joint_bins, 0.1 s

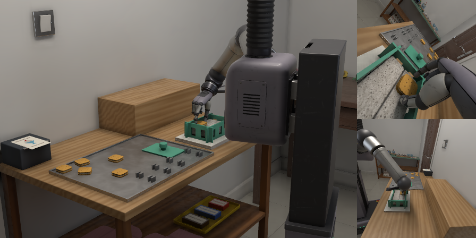R joints 132 63 -18 63 15 -80 -137, 363 -462 870, 6 19 -98, 28 94 19, 30, tips 13 10 104, 12 68 105, 6 37 53, -8 36 47. Torso joints 766. Base. Camera -209 1184 1421, 36 -89 -30, -93 -37 -1

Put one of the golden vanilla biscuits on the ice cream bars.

126 130 131 128 129 126 128 99 128 128 128 128 128 128 128 128 130 128 127 130 128 128 128 128
